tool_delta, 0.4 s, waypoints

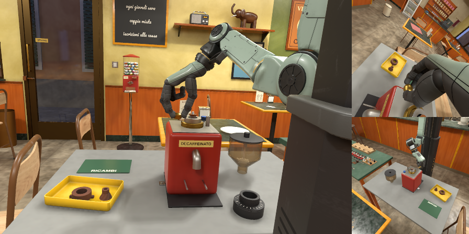R 15 140 725, 0 100 0, -100 0 9, 15, tips 20 39 148, 31 73 150, 8 74 149, -13 50 70. Camera 418, 1 21 98, 100 -5 0

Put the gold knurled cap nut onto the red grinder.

R468480478500501483486t502513496i498493498m500493497r500503498
